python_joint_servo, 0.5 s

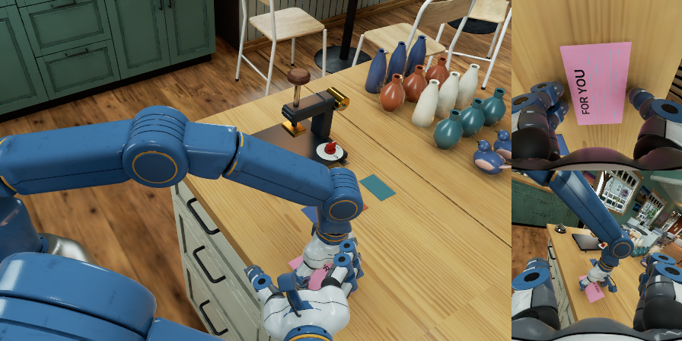R joints 51 13 9 126 69 73 -78, 401 -247 263, 56 82 -14, 81 -50 32, 115, tips 0 -72 116, 15 70 117, -15 70 117. L joints -36 82 -19 46 2 64 31, 552 -152 24, -1 0 -100, -100 0 1, 79, tips 0 51 116, 15 -50 118, -15 -50 118. Torso joints 270. Camera 132 -525 804, 41 61 -68, 84 -54 2
right.servo_j([0.887, 0.234, 0.164, 2.208, 1.212, 1.268, -1.369])
right.gripper.move(0.115)
right.move_thumb(0.000, -0.072, 0.116)
right.move_index(0.015, 0.070, 0.117)
right.move_middle(-0.015, 0.070, 0.117)
left.servo_j([-0.636, 1.437, -0.325, 0.801, 0.040, 1.109, 0.537])
left.gripper.move(0.079)
left.move_thumb(0.000, 0.051, 0.116)
left.move_index(0.015, -0.050, 0.118)
left.move_middle(-0.015, -0.050, 0.118)
torso.move(0.270)

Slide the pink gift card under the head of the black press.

right.servo_j([0.887, 0.235, 0.164, 2.206, 1.212, 1.267, -1.369])
left.servo_j([-0.633, 1.446, -0.324, 0.793, 0.040, 1.108, 0.537])
left.move_index(0.015, -0.050, 0.117)
left.move_middle(-0.015, -0.050, 0.117)
